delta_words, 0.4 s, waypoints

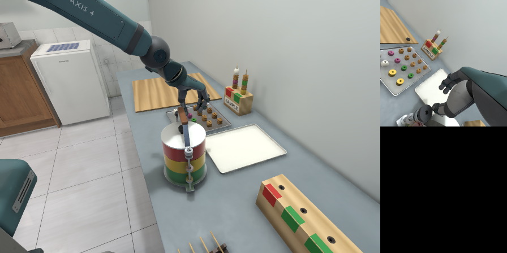R 1 339 566, 0 100 0, 87 0 50, 34, tips 15 22 124, 23 71 125, 6 71 125. Base. Camera 1382, -1 58 81, 100 2 0

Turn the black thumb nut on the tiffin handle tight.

R left 37 down 2 away 19 ccw 4 close 1t500501500m500500500 B500500500
